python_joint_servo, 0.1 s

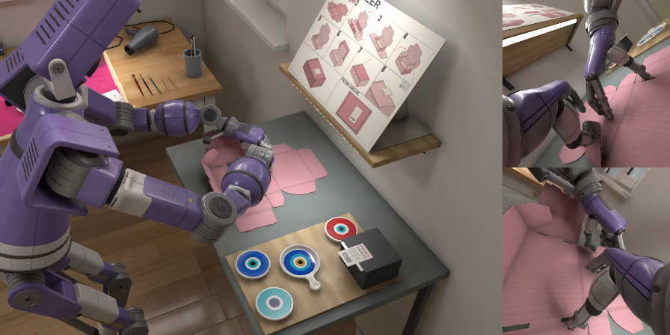R joints 79 25 -71 74 66 -45 -13, 575 -18 815, 3 2 -100, 58 82 3, 96, tips 16 -12 122, 21 103 125, 4 104 125, -12 103 122. L joints 55 21 -32 74 68 -34 -50, 630 58 840, 42 -26 -87, -54 70 -47, 10, tips 17 -29 106, 18 -64 107, 6 -43 72, -10 -40 64. Torso joints 450. Base. Camera 45 -1029 1891, 33 67 -66, 90 -44 0
right.servo_j([1.371, 0.438, -1.242, 1.292, 1.159, -0.791, -0.228])
right.gripper.move(0.096)
right.move_thumb(0.016, -0.012, 0.122)
right.move_index(0.021, 0.103, 0.125)
right.move_middle(0.004, 0.104, 0.125)
right.move_ring(-0.012, 0.103, 0.122)
left.servo_j([0.952, 0.362, -0.559, 1.299, 1.195, -0.597, -0.874])
left.gripper.move(0.010)
left.move_thumb(0.017, -0.029, 0.106)
left.move_index(0.018, -0.064, 0.107)
left.move_middle(0.006, -0.043, 0.072)
left.move_ring(-0.010, -0.040, 0.064)
torso.move(0.450)
base.move(0.000, 0.000, 0.000)

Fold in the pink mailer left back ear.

right.servo_j([1.358, 0.427, -1.254, 1.261, 1.169, -0.795, -0.247])
right.gripper.move(0.086)
right.move_thumb(0.018, -0.004, 0.124)
right.move_index(0.021, 0.102, 0.125)
right.move_middle(0.006, 0.086, 0.127)
left.servo_j([1.015, 0.382, -0.586, 1.275, 1.184, -0.691, -0.858])
left.gripper.move(0.016)
left.move_thumb(0.017, -0.025, 0.107)
left.move_index(0.017, -0.068, 0.108)
left.move_middle(0.006, -0.043, 0.074)
left.move_ring(-0.010, -0.040, 0.067)
